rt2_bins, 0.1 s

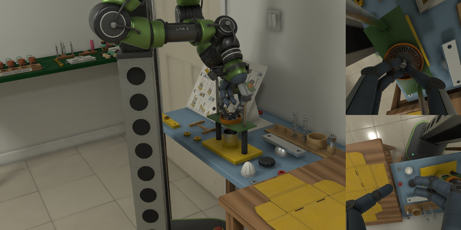R 191 -254 265, 0 0 -100, -42 91 0, 36, tips 0 -27 130, 12 26 130, -12 26 130. L 200 -30 151, -5 4 -100, 100 -2 -5, 2, tips 0 10 146, 12 -13 147, -12 -5 145. Base. Camera 59 -1466 732, -5 93 -37, 100 2 -7

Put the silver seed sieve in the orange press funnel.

0 139 130 113 127 128 105 183 128 128 128 128 128 128 128 128 128 128 128 131 128 128 128 240 128 129 128 128 126 128 128 126 128 128 128 128
